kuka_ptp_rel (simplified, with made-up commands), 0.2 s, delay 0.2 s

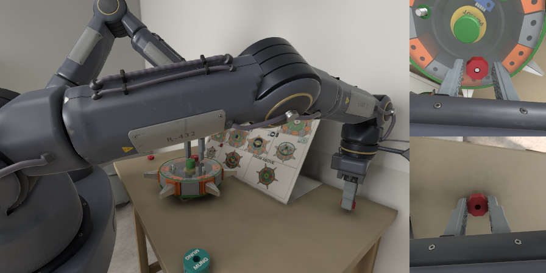R joints 13 74 23 28 -43 80 -104, 687 -291 27, 0 0 -100, -96 -27 0, 26. L joints -25 39 -2 103 -23 48 73, 434 50 89, 0 0 -100, -53 85 0, 39. Torso joints 490. Base. Camera 175 -487 300, 47 85 -24, 87 -49 -2

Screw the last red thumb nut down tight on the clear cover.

R: PTP_REL {A1 2.35, A2 -9.76, A3 1.91, A4 16.06, A5 0.13, A6 -3.00, A7 -3.78}
R: GRIP(0.4)
L: PTP_REL {A1 0.13, A2 -1.88, A3 -0.33, A4 0.63, A5 0.49, A6 1.08, A7 0.37}
